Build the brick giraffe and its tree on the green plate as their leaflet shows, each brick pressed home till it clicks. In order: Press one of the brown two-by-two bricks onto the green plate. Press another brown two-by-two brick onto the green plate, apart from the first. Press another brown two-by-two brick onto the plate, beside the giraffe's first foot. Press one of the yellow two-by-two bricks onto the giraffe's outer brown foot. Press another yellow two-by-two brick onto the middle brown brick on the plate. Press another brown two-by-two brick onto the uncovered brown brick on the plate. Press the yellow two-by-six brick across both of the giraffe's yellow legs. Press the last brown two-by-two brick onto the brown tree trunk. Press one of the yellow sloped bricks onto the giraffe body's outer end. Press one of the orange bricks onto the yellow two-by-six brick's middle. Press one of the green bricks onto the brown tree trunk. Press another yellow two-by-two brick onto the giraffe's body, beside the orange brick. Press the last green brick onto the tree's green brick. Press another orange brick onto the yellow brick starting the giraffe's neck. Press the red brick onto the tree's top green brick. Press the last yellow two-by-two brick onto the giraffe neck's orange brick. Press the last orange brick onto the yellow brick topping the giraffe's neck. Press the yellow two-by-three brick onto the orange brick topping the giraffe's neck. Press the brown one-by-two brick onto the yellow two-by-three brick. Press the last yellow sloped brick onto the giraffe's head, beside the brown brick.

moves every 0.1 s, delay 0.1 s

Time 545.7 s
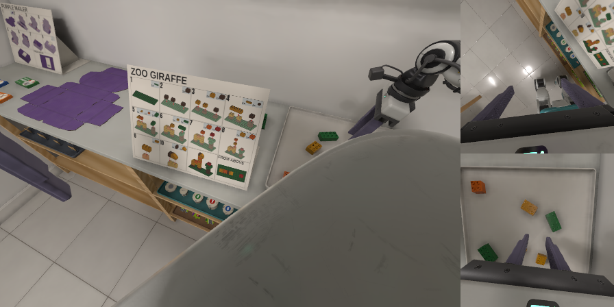C552 R604606348487599508551500586045e630540272 L432554265500600500580500560128e388503207 E463552

R548506475499503498500e500502472
R547506475499504498500e499500474
R546507477499504499500e499499480
R540509480499503499500e499499486
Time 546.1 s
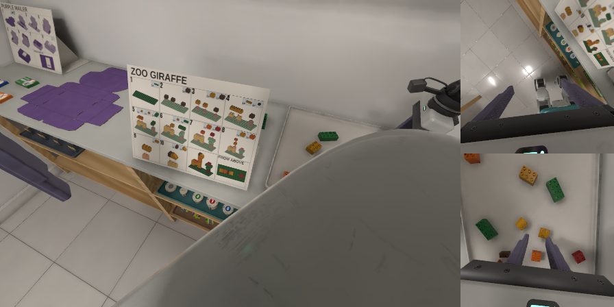C551 R625609338489599508555500583045e630542259 L432554265500600500580500560128e388503207 E463552

R532509484499502499500e499501490
R521509489e499502494
R512510494500501499500e499503496
R505508498500501499500e499504498
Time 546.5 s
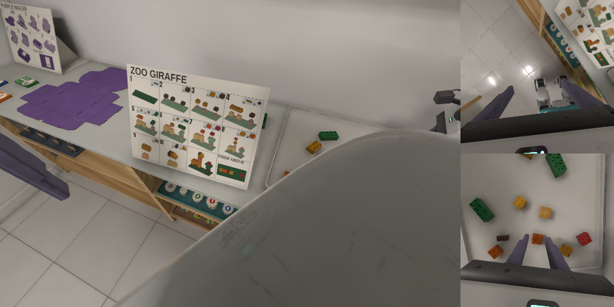C551 R637612332489599507557500582045e629542253 L432554265500600500580500560128e388503207 E463552

R502506499e500502501
hold
hold
hold
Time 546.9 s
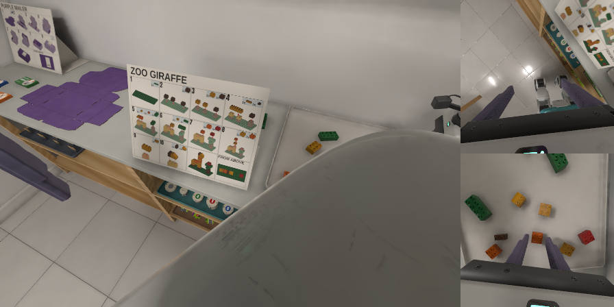C552 R638615331490599507558500581045e629542253 L432554265500600500580500561128e388503207 E463552

hold
R501505500
R501509499500499500500
R501512499
R500512500
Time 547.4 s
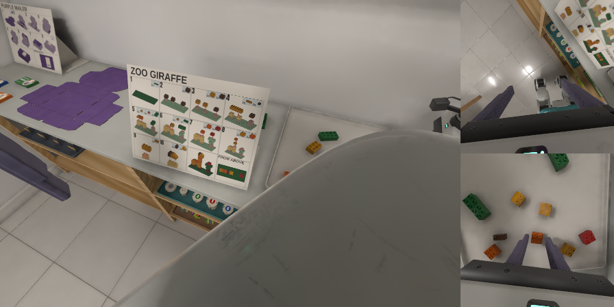C551 R638617331490599507558500582045e629543253 L432554265500600500580500560128e388503207 E463552

R499510501
R500506500
R500503500
R500501500
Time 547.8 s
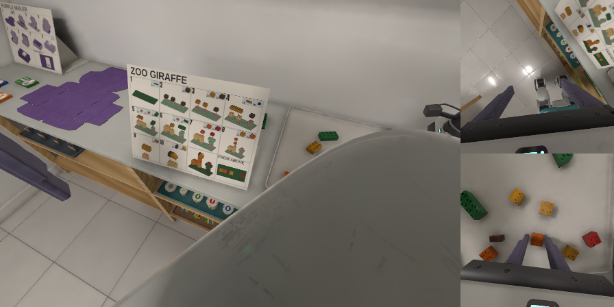C552 R638621331490599507557500582045e629544254 L432554265500600500580500560128e388503207 E463552

hold
R500500500500500500475
hold
hold
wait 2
